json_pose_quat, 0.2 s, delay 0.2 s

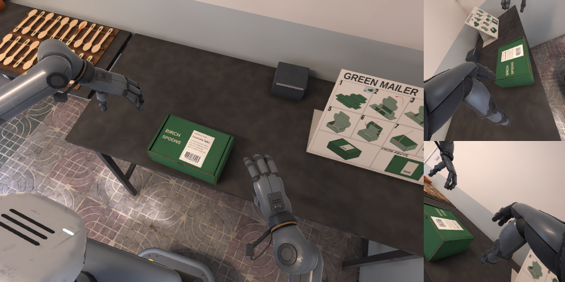R 431 -210 962, 60 37 -71, 61 37 70, 80, tips 16 -2 124, 28 95 125, 6 95 124, -17 95 121. L 525 222 969, 1 0 -100, -41 91 0, 90, tips 17 7 123, 28 -100 125, 6 -100 124, -17 -100 121. Base. Camera 144 -185 1659, 45 14 -88, 31 -95 0
{"right": {"position": [0.431, -0.210, 0.962], "rotation": [0.183, 0.455, 0.806, 0.331], "gripper": 0.080, "thumb": [0.016, -0.002, 0.124], "index": [0.028, 0.095, 0.125], "middle": [0.006, 0.095, 0.124], "ring": [-0.017, 0.095, 0.121]}, "left": {"position": [0.525, 0.222, 0.969], "rotation": [0.007, -0.212, 0.977, 0.000], "gripper": 0.090, "thumb": [0.017, 0.007, 0.123], "index": [0.028, -0.100, 0.125], "middle": [0.006, -0.100, 0.124], "ring": [-0.017, -0.100, 0.121]}, "base": [0.000, 0.000, 0.000]}

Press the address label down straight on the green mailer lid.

{"right": {"position": [0.429, -0.211, 0.963], "rotation": [0.183, 0.456, 0.806, 0.331]}, "left": {"position": [0.525, 0.222, 0.968], "rotation": [0.007, -0.212, 0.977, 0.001], "thumb": [0.017, 0.006, 0.123], "index": [0.028, -0.099, 0.124]}}
